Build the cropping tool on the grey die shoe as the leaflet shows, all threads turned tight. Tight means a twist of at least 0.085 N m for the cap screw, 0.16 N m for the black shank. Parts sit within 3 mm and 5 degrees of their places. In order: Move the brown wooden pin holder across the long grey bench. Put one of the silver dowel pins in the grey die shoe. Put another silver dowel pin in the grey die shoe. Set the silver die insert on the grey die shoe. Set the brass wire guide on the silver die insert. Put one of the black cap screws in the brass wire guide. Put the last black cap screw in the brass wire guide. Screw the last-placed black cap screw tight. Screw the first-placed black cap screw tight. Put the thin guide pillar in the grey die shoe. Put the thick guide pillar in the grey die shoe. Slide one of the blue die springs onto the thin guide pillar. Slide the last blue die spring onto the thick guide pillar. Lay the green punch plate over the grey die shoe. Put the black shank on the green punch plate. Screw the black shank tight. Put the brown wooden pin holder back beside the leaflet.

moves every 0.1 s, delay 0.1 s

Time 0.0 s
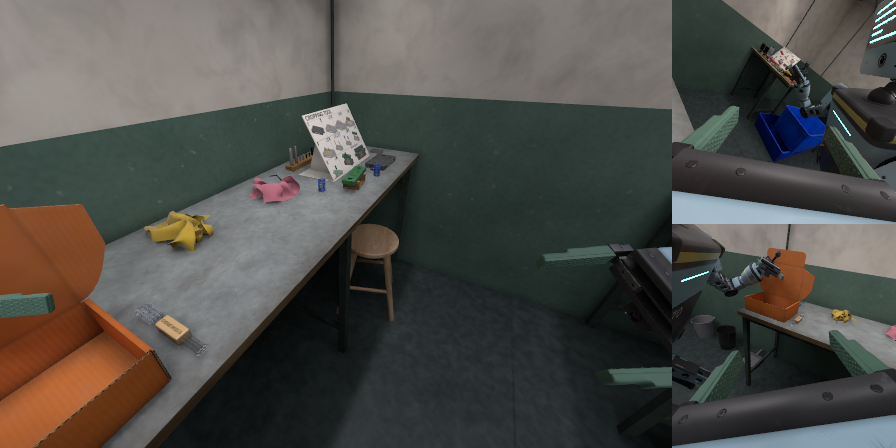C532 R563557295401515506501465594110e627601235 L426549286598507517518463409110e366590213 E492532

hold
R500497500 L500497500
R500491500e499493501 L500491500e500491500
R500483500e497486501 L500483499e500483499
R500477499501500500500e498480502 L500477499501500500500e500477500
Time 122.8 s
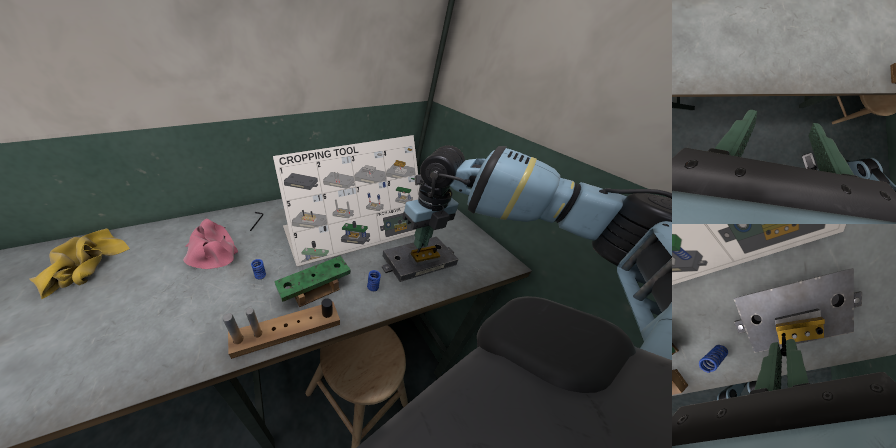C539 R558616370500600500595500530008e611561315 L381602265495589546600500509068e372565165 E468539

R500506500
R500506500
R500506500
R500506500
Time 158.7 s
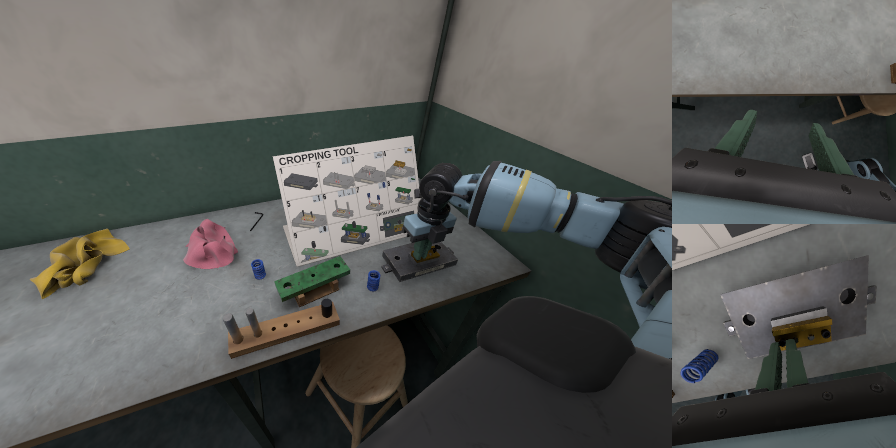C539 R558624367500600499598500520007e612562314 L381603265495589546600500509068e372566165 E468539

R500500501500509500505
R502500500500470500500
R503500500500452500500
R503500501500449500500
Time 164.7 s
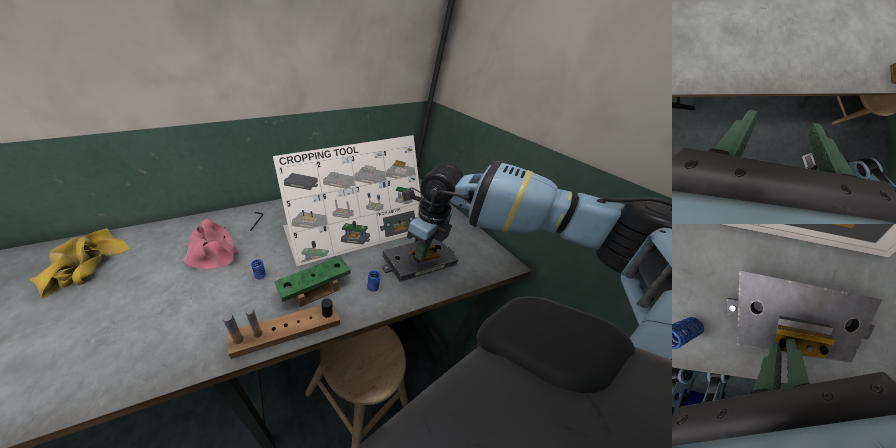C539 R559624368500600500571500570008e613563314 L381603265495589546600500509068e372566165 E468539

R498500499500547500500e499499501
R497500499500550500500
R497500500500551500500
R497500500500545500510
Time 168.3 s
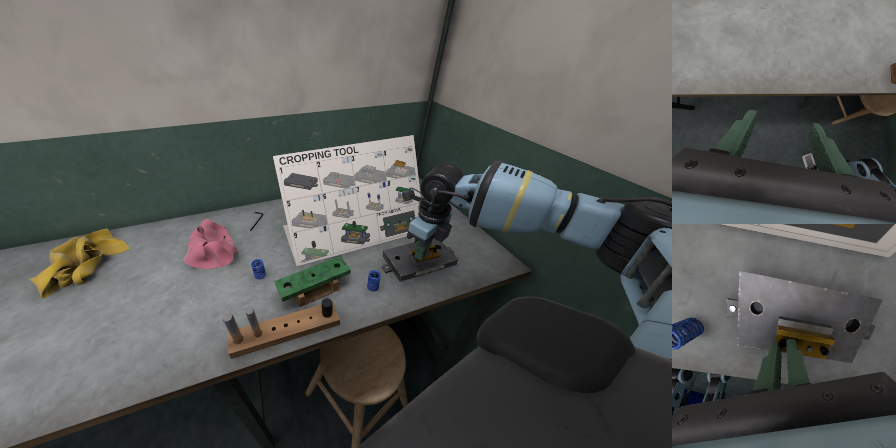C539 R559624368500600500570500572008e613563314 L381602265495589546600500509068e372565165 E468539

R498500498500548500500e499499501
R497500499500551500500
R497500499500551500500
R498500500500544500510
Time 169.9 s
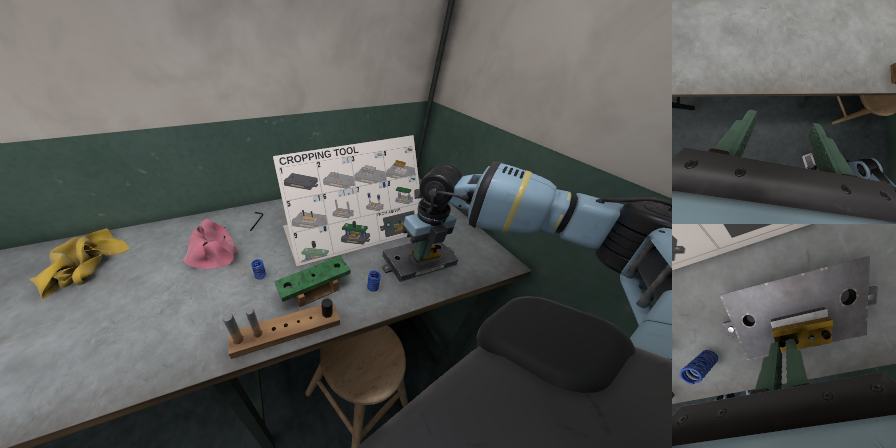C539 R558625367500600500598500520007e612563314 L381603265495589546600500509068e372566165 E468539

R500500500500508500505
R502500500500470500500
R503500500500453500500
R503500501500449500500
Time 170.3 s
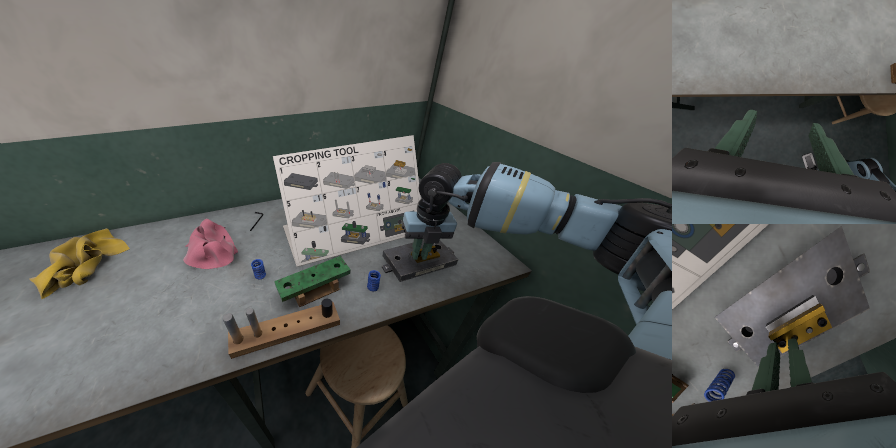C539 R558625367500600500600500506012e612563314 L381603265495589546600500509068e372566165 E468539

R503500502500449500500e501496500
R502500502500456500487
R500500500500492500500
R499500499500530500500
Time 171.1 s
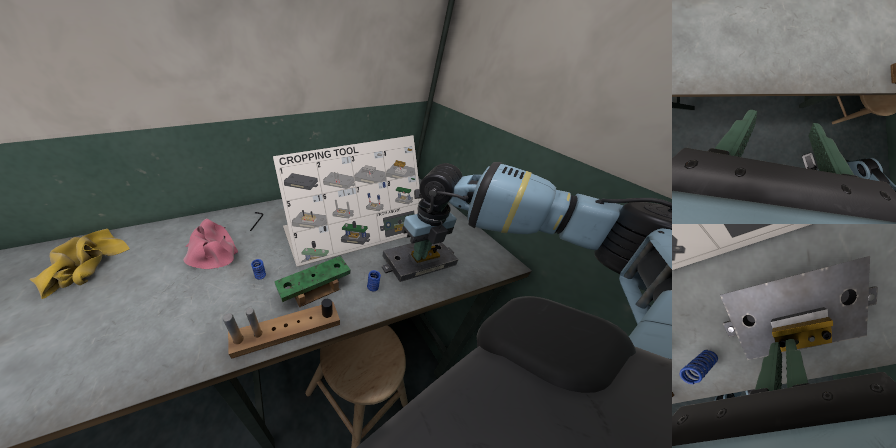C539 R558625367500600500599500511007e612564314 L381603265495589546600500509068e372566165 E468539

R498500500500530500500e500497501
R500500500500511500500
R500500500
hold
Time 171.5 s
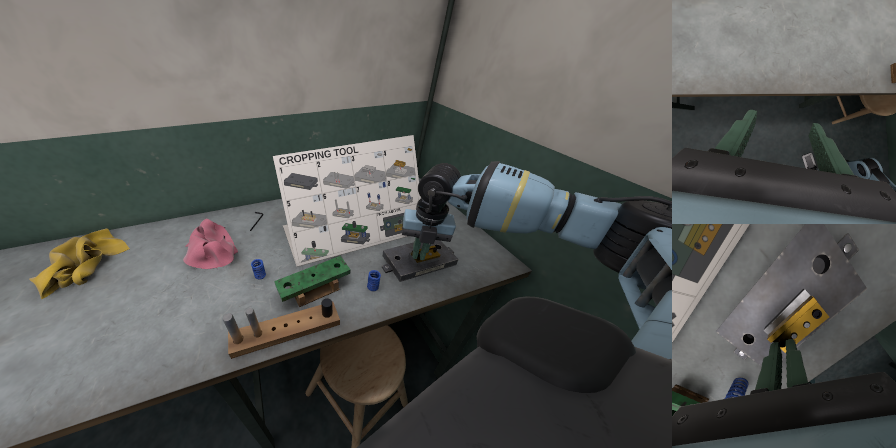C539 R558624367500600500597500475007e612563314 L381602265495589546600500509068e372566165 E468539

R500500500500496500510
R501500500500478500505
R503500500500460500500
R503500500500451500500
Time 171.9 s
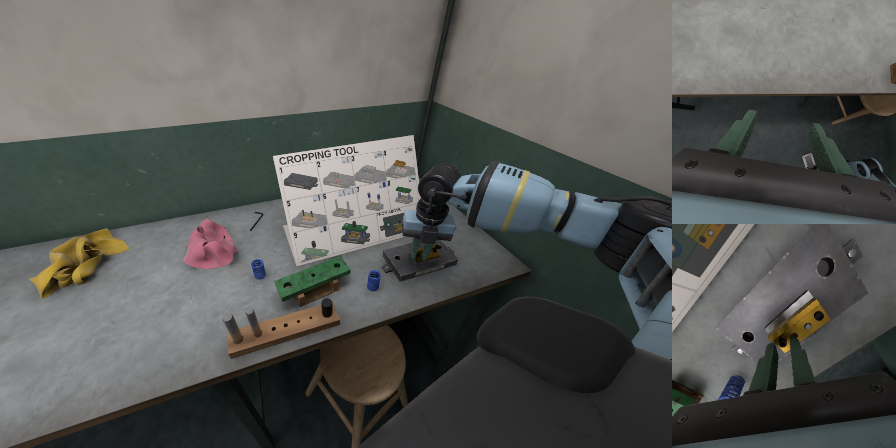C539 R558624367500600500599500488012e612562314 L381602265495589546600500509068e372565165 E468539

R503500501500449500500
R503500502500449500500
R502500502500457500487
R500500500500491500500
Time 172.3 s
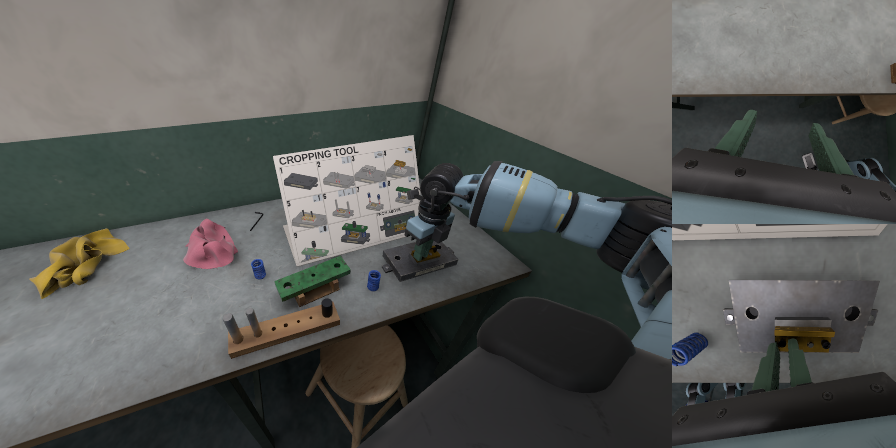C539 R559624368500600500575500566009e613562314 L381602265495589546600500509068e372565165 E468539

R499500499500530500500
R498500498500548500500
R497500499500551500500
R497500499500551500500
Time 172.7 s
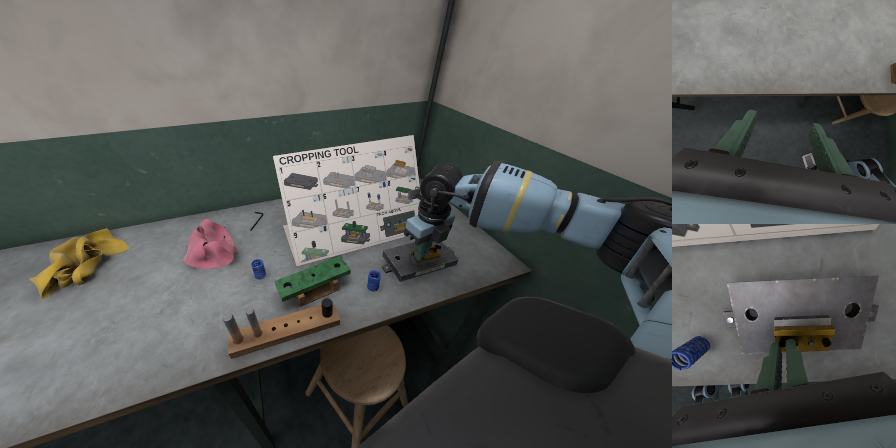C539 R558624367500600500596500529007e612563314 L381602265495589546600500509068e372565165 E468539

R498500500500544500510
R500500500500508500505e500496501
R502500500500470500500
R503499500500452500500
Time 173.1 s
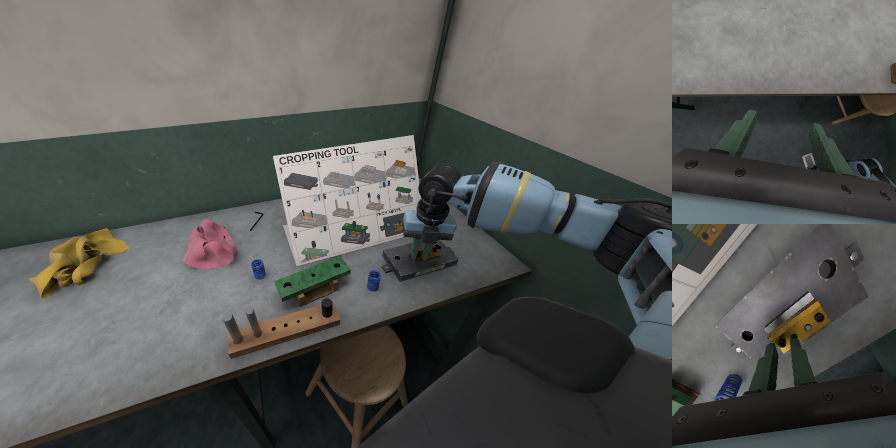C539 R558625367500600500599500489017e612563314 L381602265495589546600500509068e372565165 E468539

R503500501500449500500
R502500502500449500500
R502500502500456500487
R500500500500491500500
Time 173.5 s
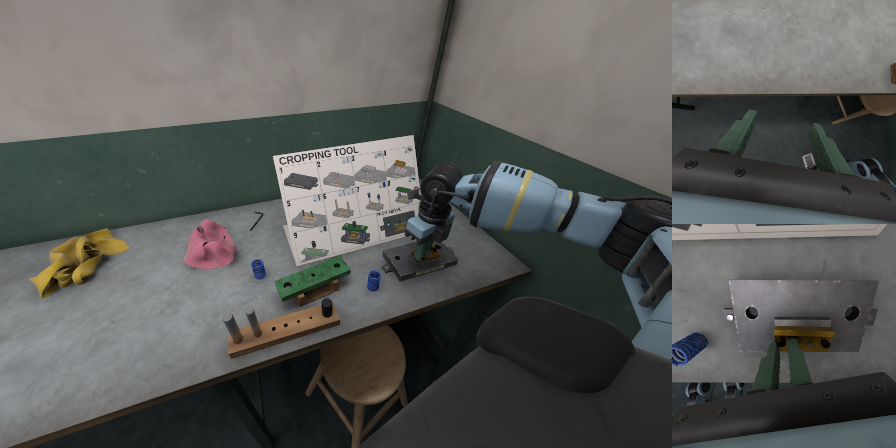C539 R559624368500600500581500559012e613562314 L381602265495589546600500509068e372565165 E468539

R499500499500530500500
R497500499500548500500
R497500499500551500500
R497500500500551500500
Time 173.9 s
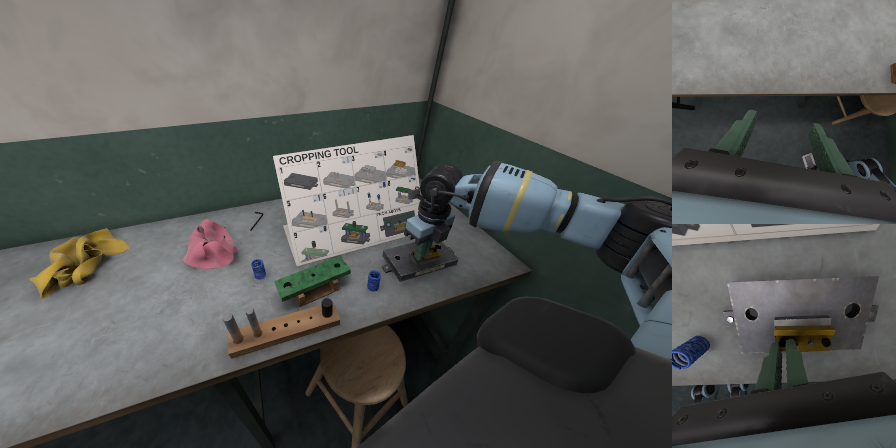C539 R558624367500600500595500530007e612563314 L381602265495589546600500509068e372565165 E468539

R498500500500544500510
R500500500500509500505
R502500500500471500500
R503500500500452500500e501495500
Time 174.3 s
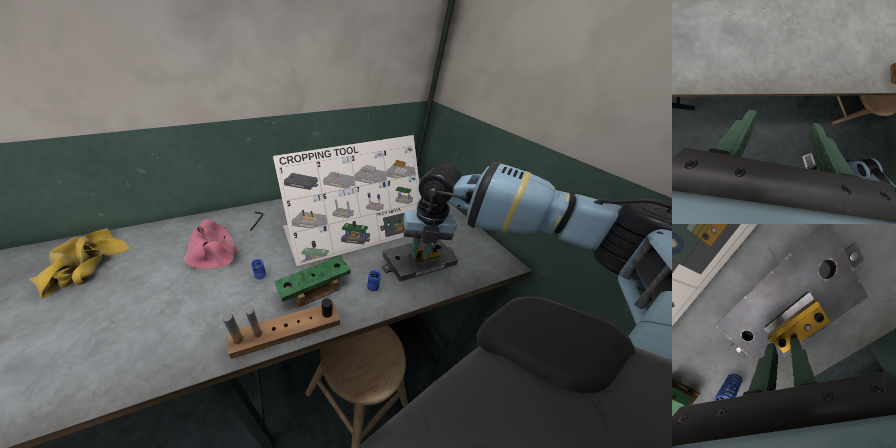C539 R558624367500600500600500496012e612563314 L381602265495589546600500509068e372565165 E468539

R503500501500448500500
R502500502500449500500
R502501501500456500487
R500500500500491500500
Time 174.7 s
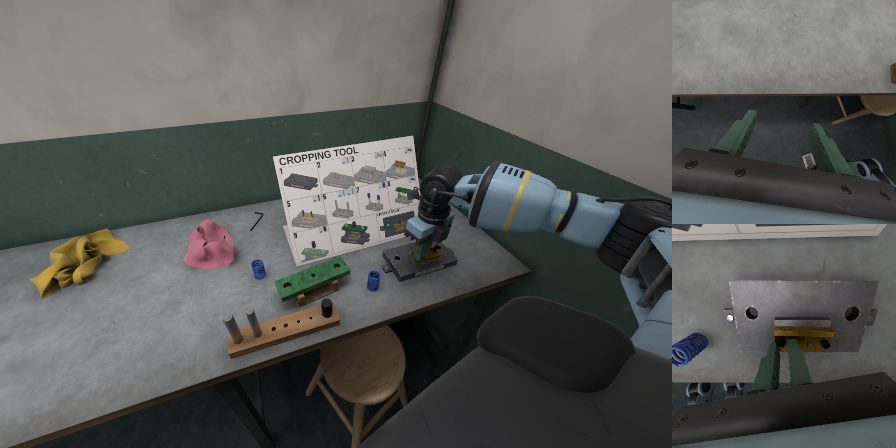C539 R559625368500600500581500559012e612563314 L381603265495589546600500509068e372566165 E468539

R499500499500530500500
R498500498500548500500
R497500499500551500500
R497500499500551500500
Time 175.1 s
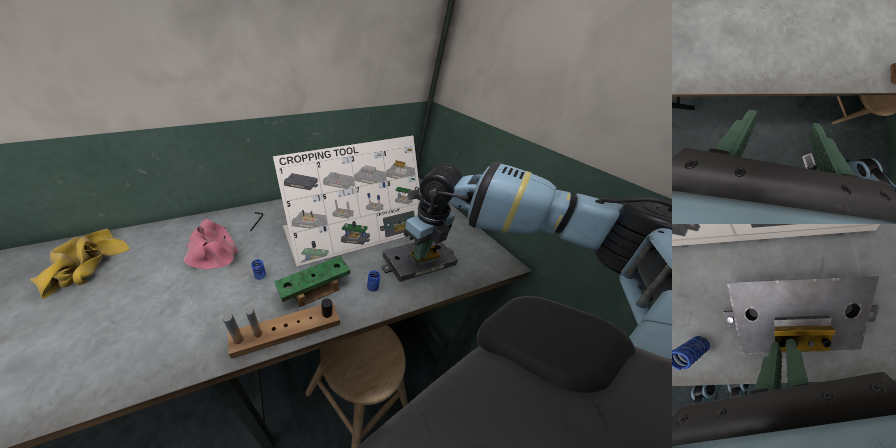C539 R558625368500600500596500529008e612563314 L381603265495589546600500509068e372566165 E468539

R498500500500544500510
R500500500500509500505e500497501
R502500500500470500500
R502500500500452500500
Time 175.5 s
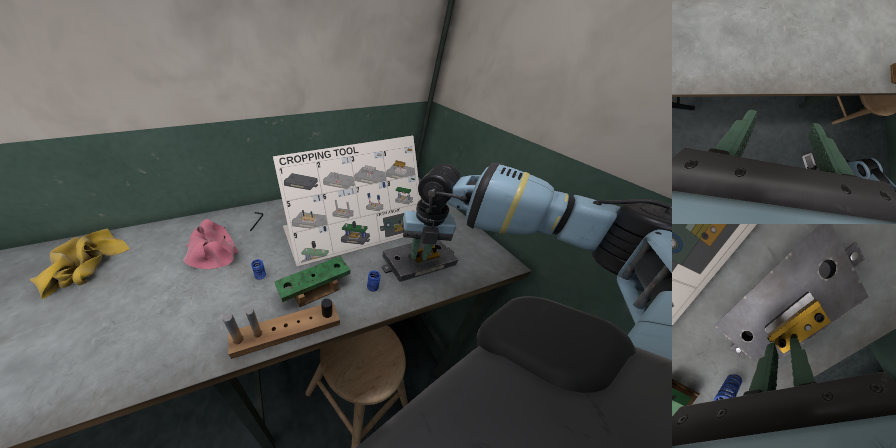C539 R558625367500600500599500489013e612563314 L381603265495589546600500509068e372566165 E468539

R503500501500449500500
R503500502500449500500
R502500501500456500487
R500500500500492500500
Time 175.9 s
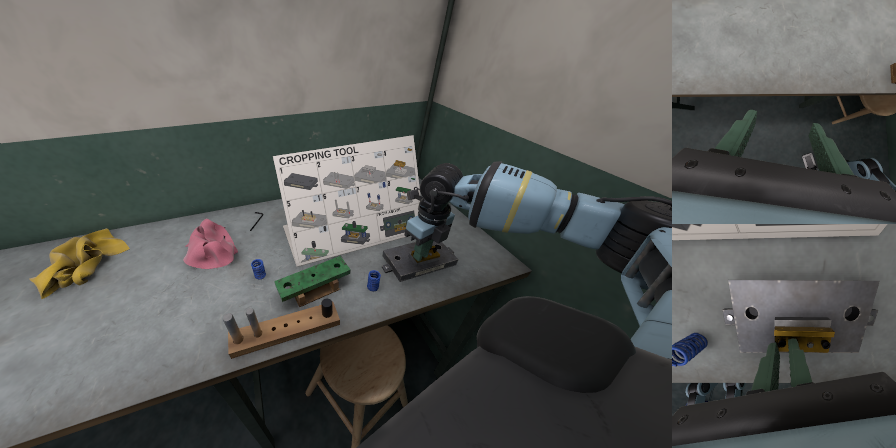C539 R559625368500600500581500559013e612562314 L381603265495589546600500509068e372566165 E468539

R499500499500530500500
R498500499500548500500
R497500499500551500500
R497500499500551500500e499499501
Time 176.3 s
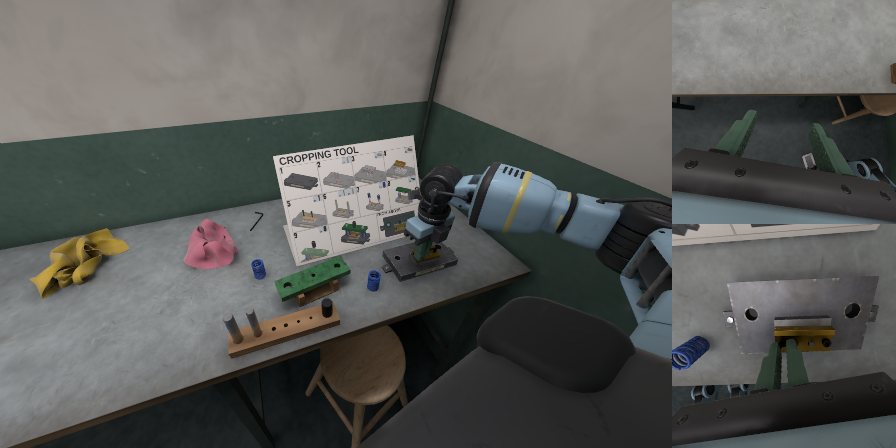C539 R558625368500600500596500529008e612563314 L381603265495589546600500509068e372566165 E468539

R497500500500544500510
R500500500500509500504
R502500500500470500500
R503500500500452500500
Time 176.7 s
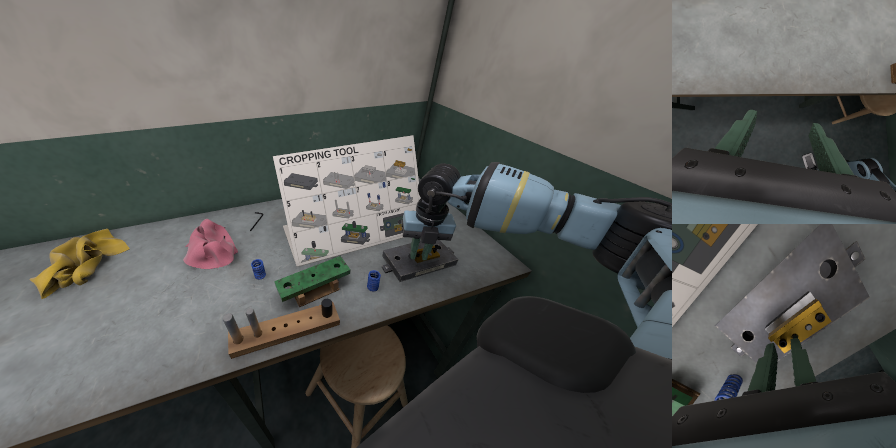C539 R558625367500600500599500489018e612563314 L381603265495589546600500509068e372566165 E468539

R503500501500449500500
R503500501500449500500
R502500501500456500487
R500500500500492500500
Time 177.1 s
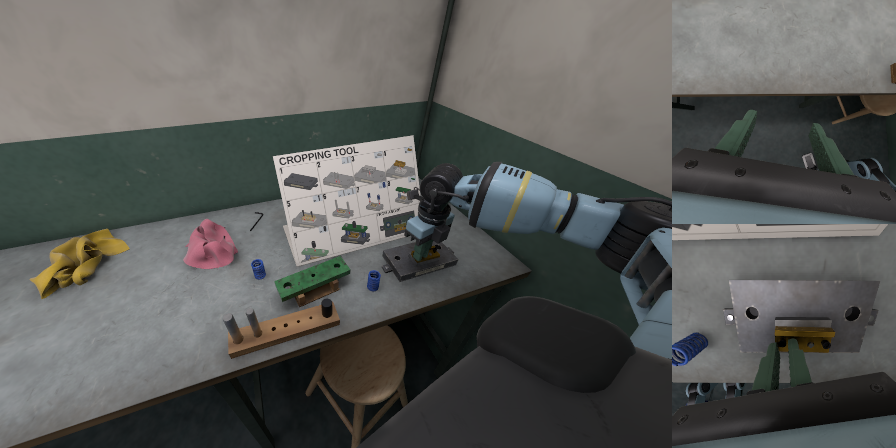C539 R559625368500600500575500566009e613563314 L381603265495589546600500509068e372566165 E468539

R498500499500530500500
R497500499500548500500
R497500499500551500500e499499501
R497500500500551500500
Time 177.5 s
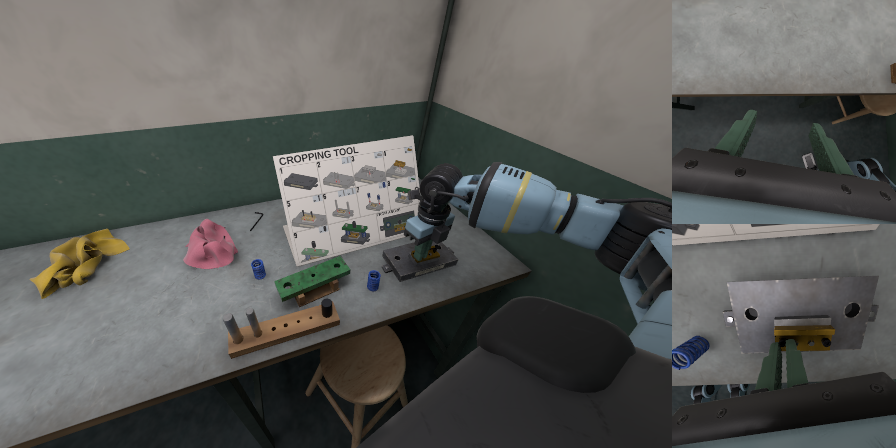C539 R559625368500600500592500539007e612563314 L381603265495589546600500509068e372566165 E468539

R497500500500547500500
R498500501500530500500
R500500501500511500500
hold
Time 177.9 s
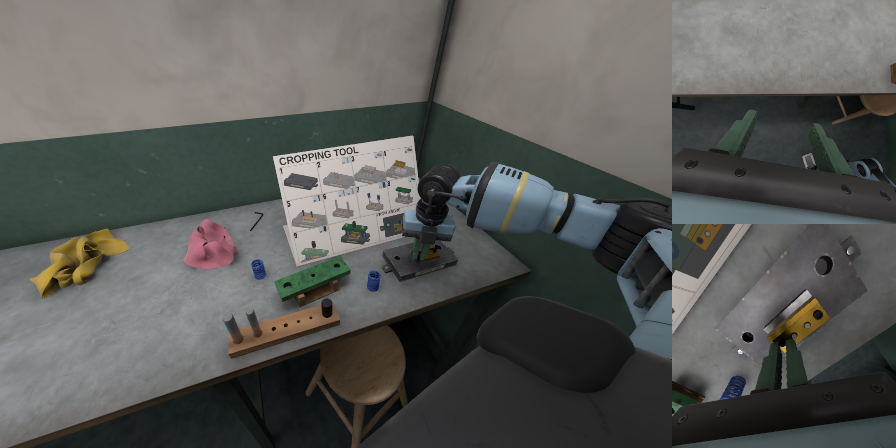C539 R557625367500600499597500476007e612563314 L381603265495589546600500509068e372566165 E468539

hold
R501500501501479500510
R503501501501459500505
R503501500500452500500
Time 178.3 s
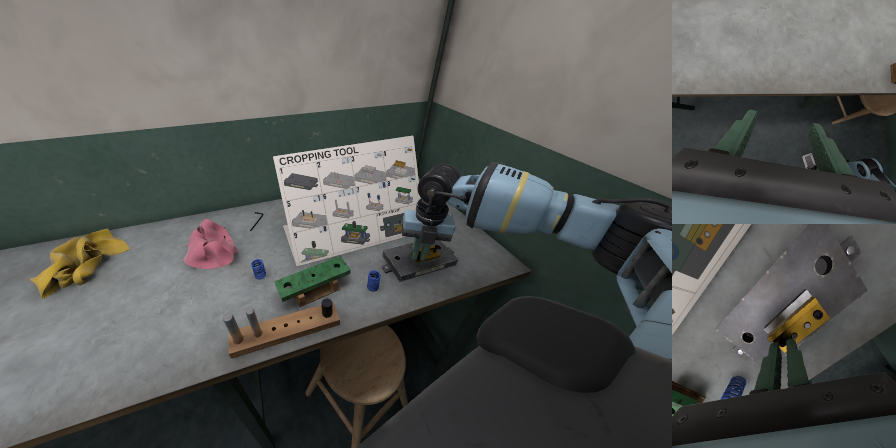C539 R558625368500600500599500487016e612563314 L381603265495589546600500509068e372566165 E468539

R503500501500451500500
R502500502500451500500
R502500501500456500487
R500500500500486500500
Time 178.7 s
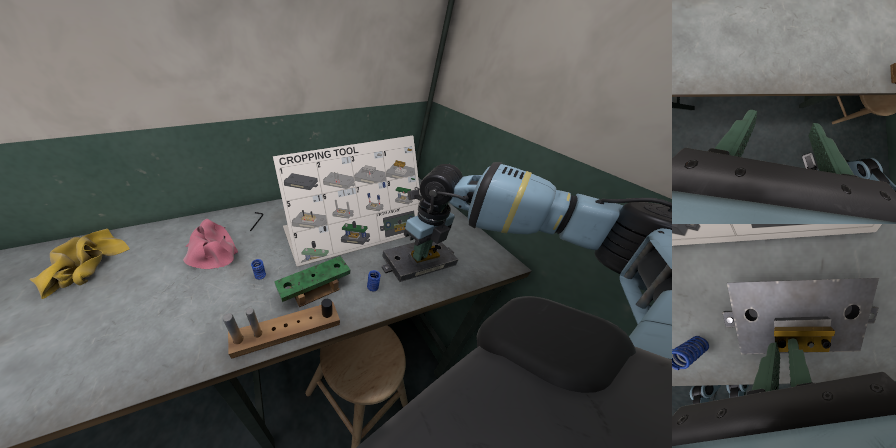C539 R559625368500600500578500563009e612563314 L381603265495589546600500509068e372566165 E468539

R500500499500518500500
R499500499500532500500
R499500499500535500500e500497501
R498500499500535500500
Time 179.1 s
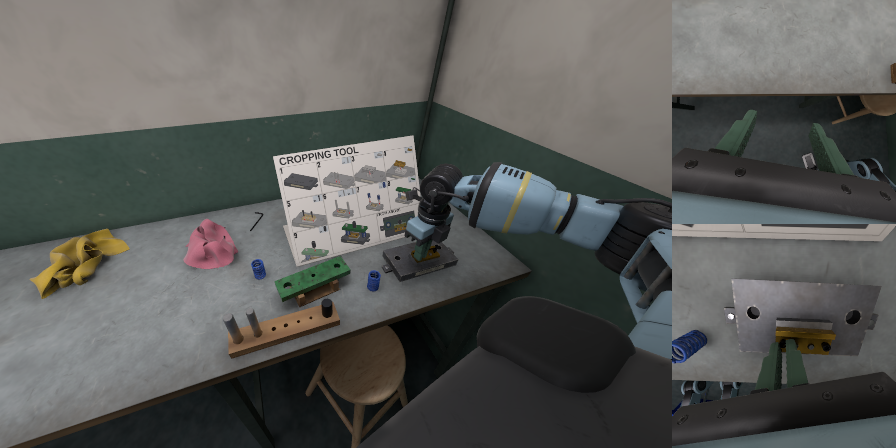C539 R559625368500600500587500549007e612563314 L381603265495589546600500509068e372566165 E468539

R498500499500535500500
R498500500500535500500
R499500500500530500510
R500500500500501500505
